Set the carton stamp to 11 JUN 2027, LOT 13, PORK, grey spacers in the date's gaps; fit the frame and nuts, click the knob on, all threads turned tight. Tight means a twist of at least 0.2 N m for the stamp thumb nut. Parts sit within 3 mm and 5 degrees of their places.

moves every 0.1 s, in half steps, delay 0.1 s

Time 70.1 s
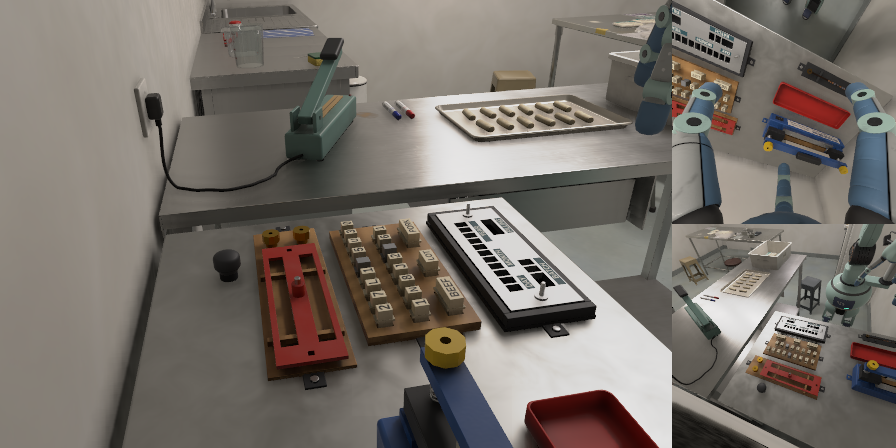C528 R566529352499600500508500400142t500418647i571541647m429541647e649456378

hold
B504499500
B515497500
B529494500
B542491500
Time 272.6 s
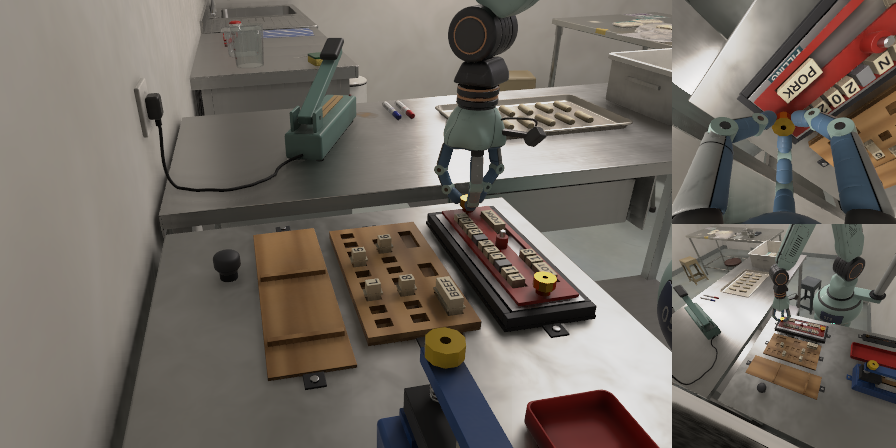C528 R547593449500600500403500477020t500482646i516509645m485510645e589462414

R500500500500618500500
R501500498500616500500
R501498498499618497500
R501498498498618499500
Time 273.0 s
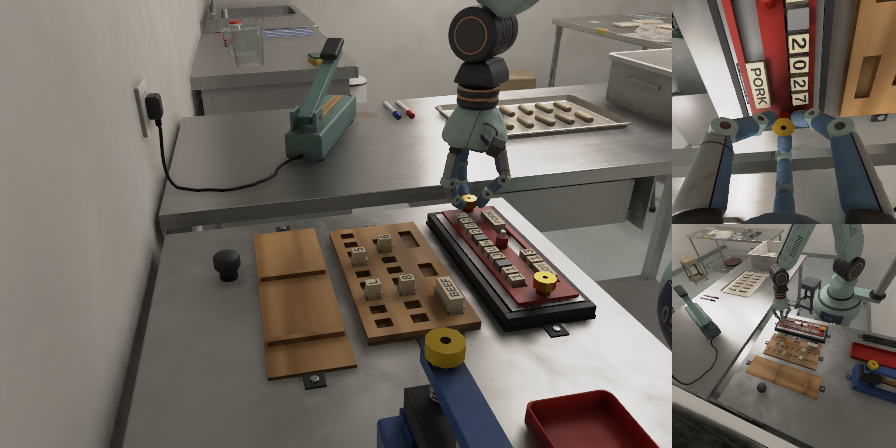C528 R547593449500600500415500552020t500482646i516509645m485510645e589462414

R500500500500618500500
R501498498501618498500
R501498498501618498500
R500500500500618500500m513489492
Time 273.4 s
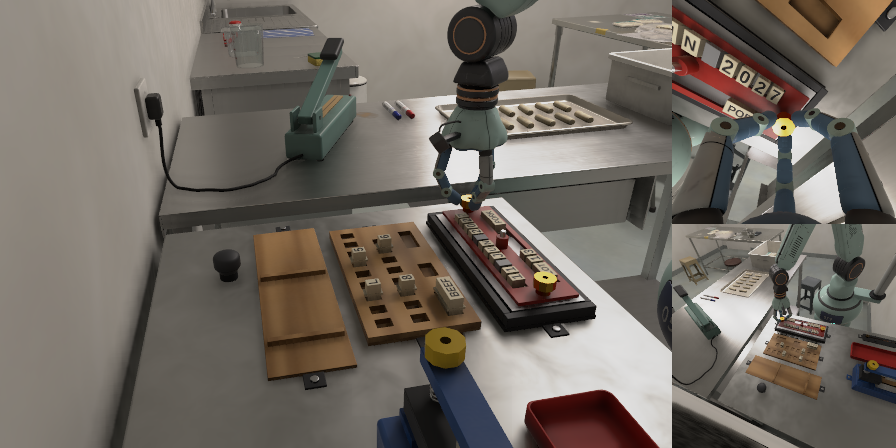C528 R547593449501600500486500599020t500482646i516509645m485510646e589463414

R498498499500618500500
R499498497500618500500
R499500497501618498500
R501498498501618498500
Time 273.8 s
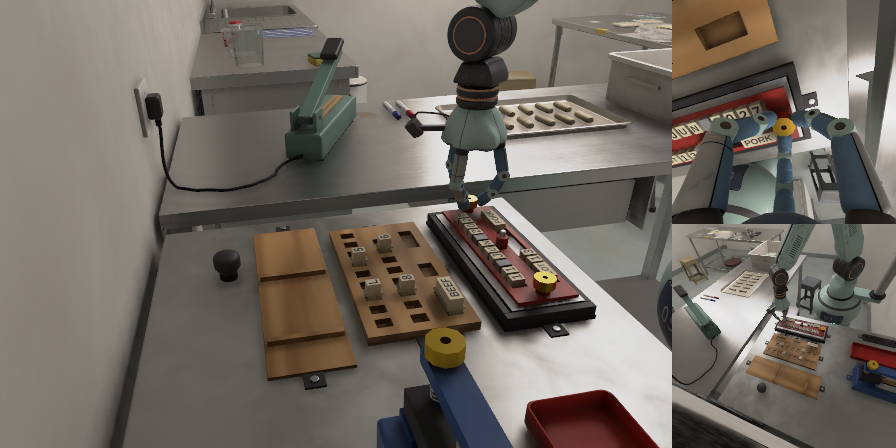C528 R547594449500600500568500573020t500482646i516509646m485510645e589463414

R499498497500618500500
R499500497500620500500
R499498497501618498500
R498498499501608498500
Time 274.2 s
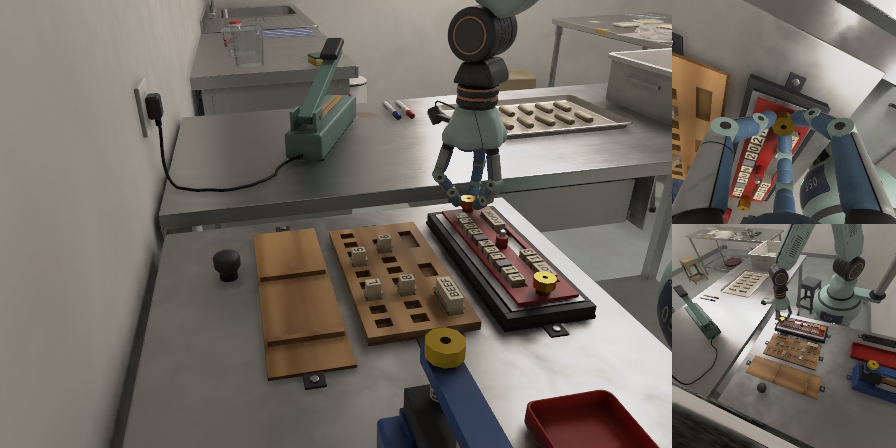C528 R547594449500600500600500493020t500482646i516509646m485510645e589463414

R498498499500568500500
R500498500500524500500i485493492
R500498500500504500500
Rt500509496i487495494m509491494
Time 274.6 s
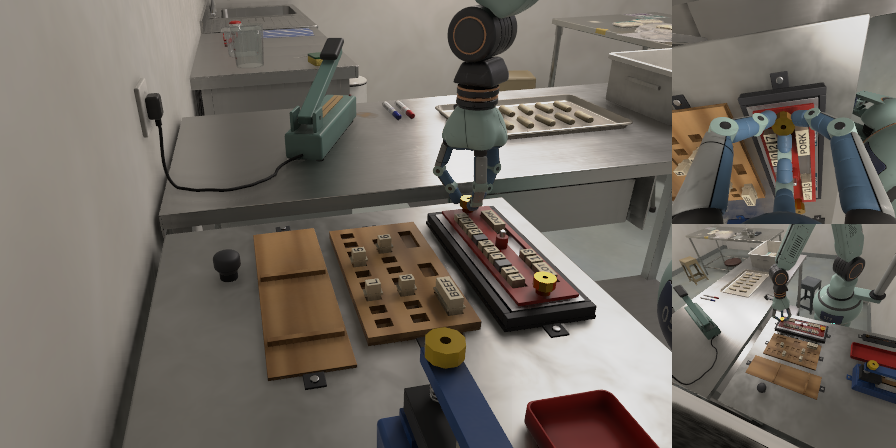C528 R547594449500600500588500453020t500482646i516509646m485509645e589463414

Rt500505498i492497497m505494497
R498498499500498500500t500502499i497499499m502498499
R498496499500488500500t500499500i501500500m500501500
R498496499500448500500t500497500i503501500m498502500
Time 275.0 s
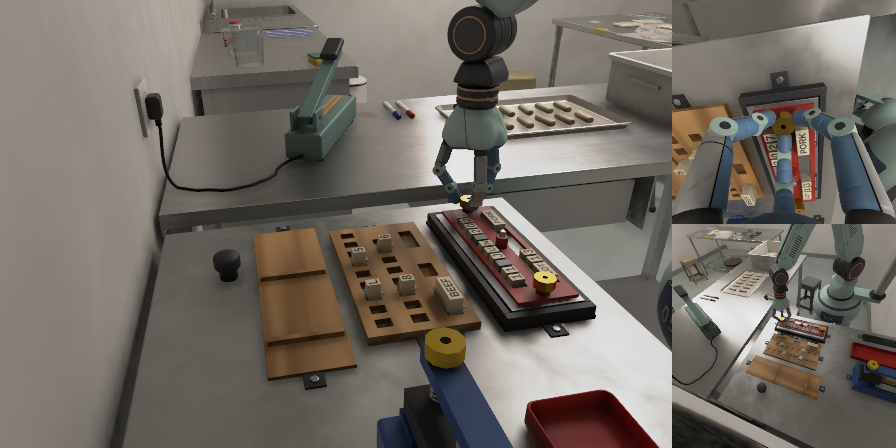C528 R547593449500600500590500457023t500480646i517510646m484510646e589463414

R500496500500406500500t500497500m497502500
R500498500499384502500
R500500500499380502500t500498500i502501500m498501500
R500500500499382502500t500498500m498501500
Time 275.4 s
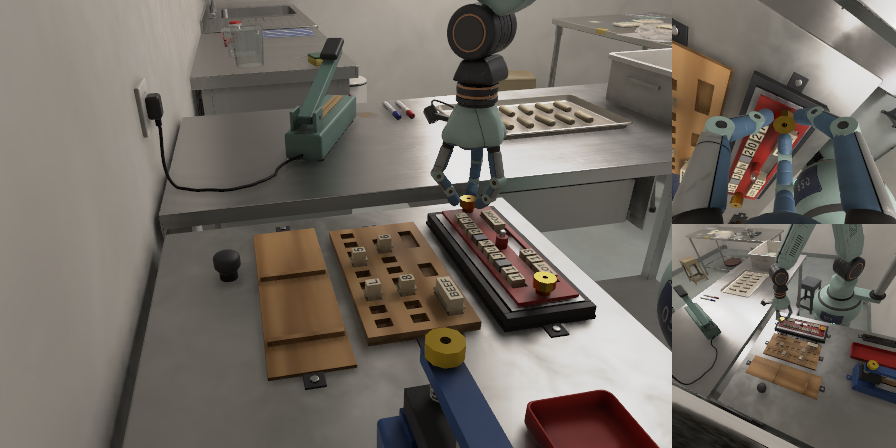C528 R547593448500600500594500534029t500477646i519511646m481512646e589462414

R500500500500382500500i502501500
R500500500500382500500i501501500m498500500
R500500500499380502500
R500500500499382502500m499500501
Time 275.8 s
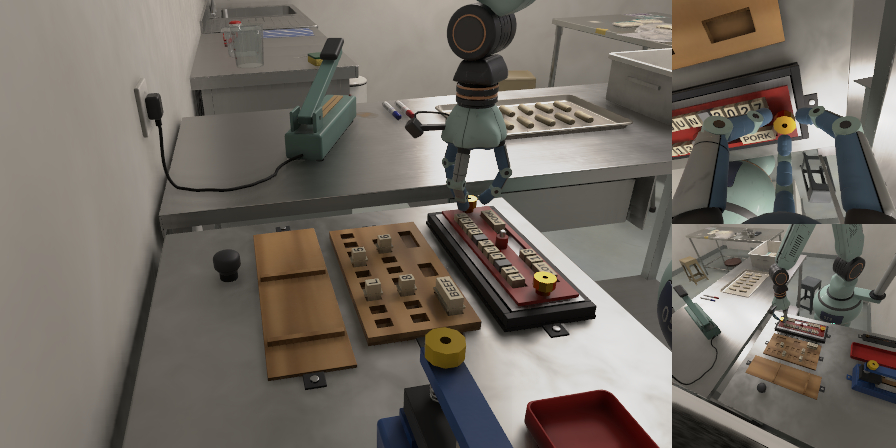C528 R547593448501600500543500590032t500476646i521512646m480512646e589462414

R500500500499382502500m499500501
R500500500500382500500t500499500
R500500500500382500500
R500500500499380502500
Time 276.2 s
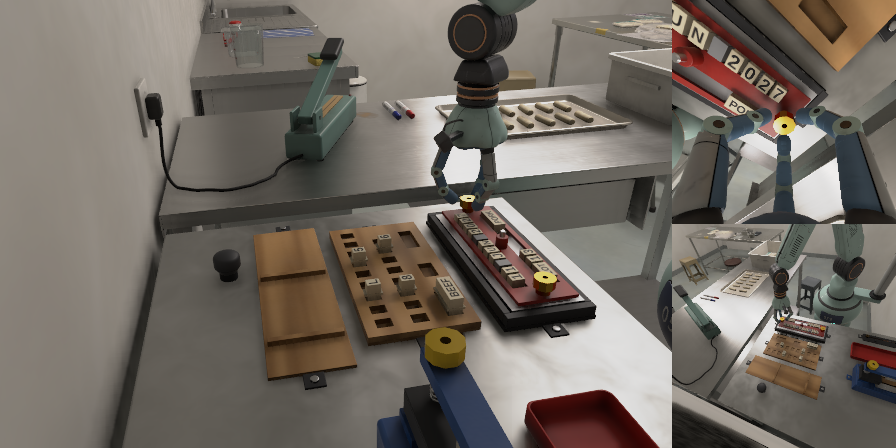C528 R547593448500600500447500585033t500475646i521512646m478512647e589462414

R500500500499380502500
R500500500500382500500
R500500500500382500500
R500500500500380500500
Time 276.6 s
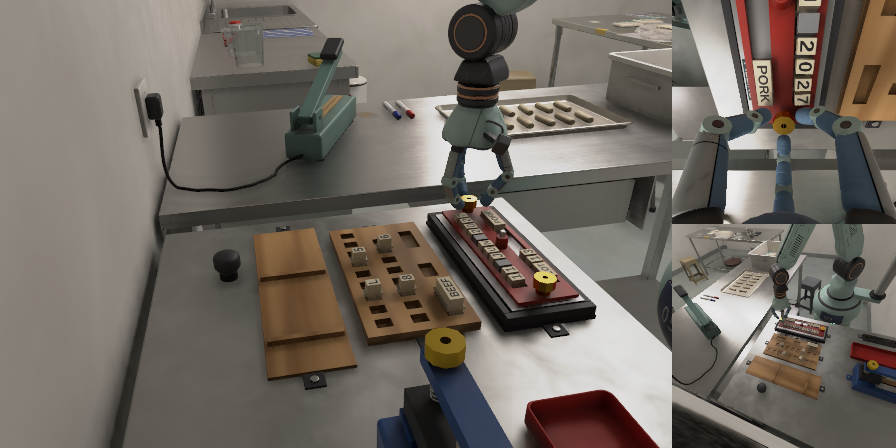C528 R547593448500600500401500512033t500475646i521512646m478512647e589462414

R500500500500380500500
R500500500500382500500
R500500500499382502500
R500500500499382502500
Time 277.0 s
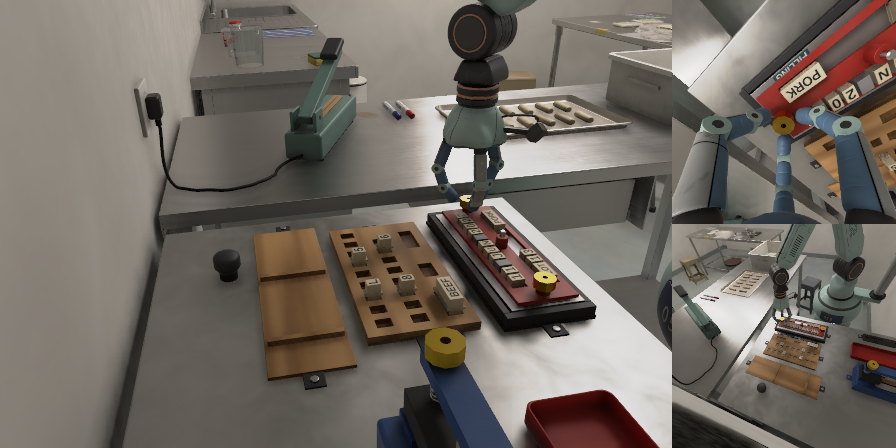C528 R547593448500600500421500438033t500475646i521512646m478512647e589462414

R500500500500380500500
R500504500500382500500
R500506500500382500500
R500504500499382502500
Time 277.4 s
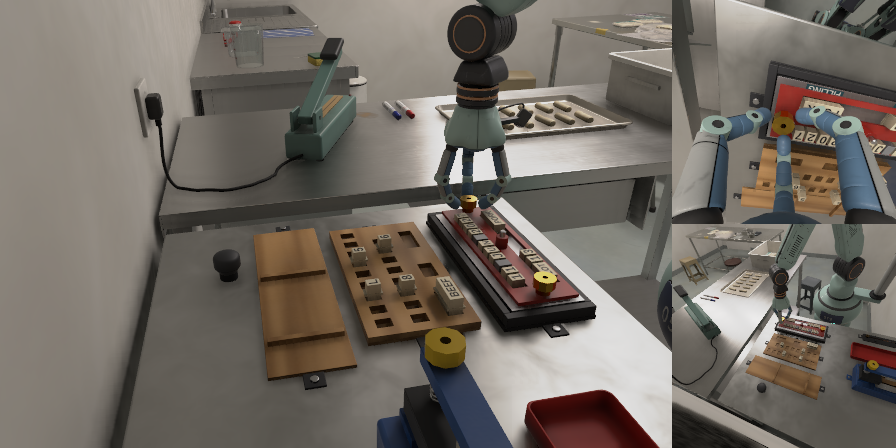C528 R547593448500600500498500400033t500475646i521512646m478512647e589462414

R500500500499388502500
R500500500500432500500
R500500500500476500500
hold
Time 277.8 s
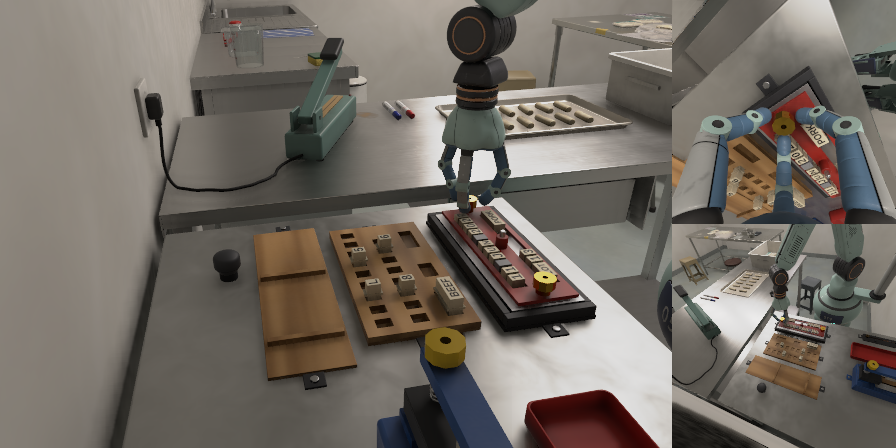C528 R547594448500600500559499419033t500475646i521512646m478512647e589463414

hold
hold
hold
hold
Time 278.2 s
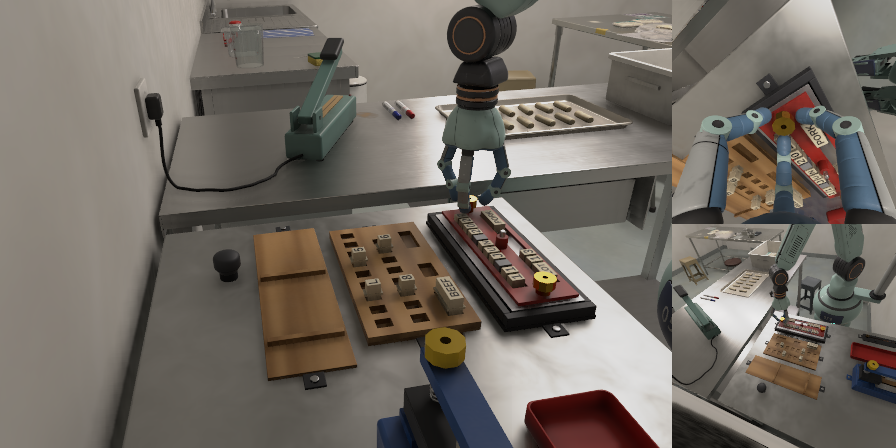C528 R547594449500600500559499419033t500475646i521512646m478512647e589463414

R500502500
hold
hold
hold
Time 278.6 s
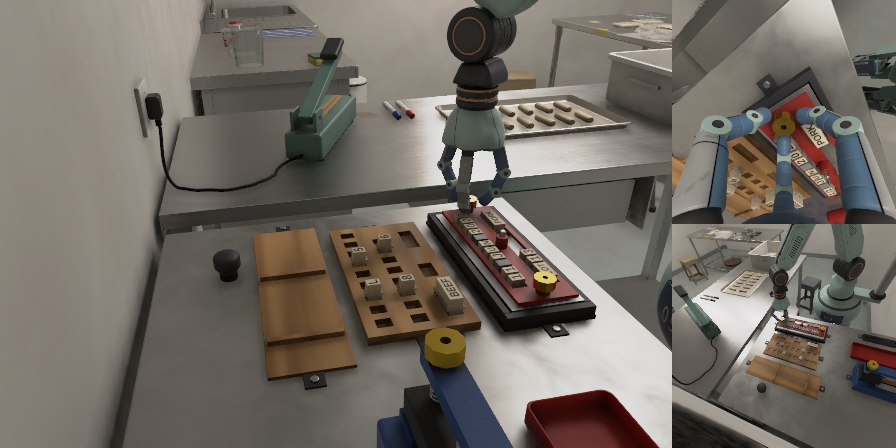C528 R547594448500600499559499419033t500475646i521512646m478512647e588463414

R500500500500502500500t500504500i496498500m505498500
R500500500500504500500
R500500500502508501500t500504501m505497500
R500500500500520500500t500504501i496498501m504497500
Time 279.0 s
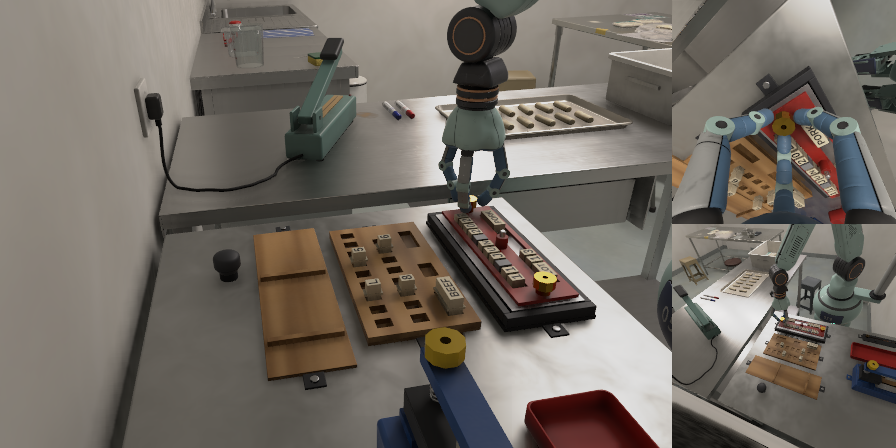C528 R547594449500600500557500418026t500478646i518510646m482511647e588463414

R500500500500558500500t500505500i497498500
R500502500501596498500t500503498i496498498m505497498
R500500500501614498500t500506497i491496495m509495495
R498500499500616500500t500507495i488495493m512492493
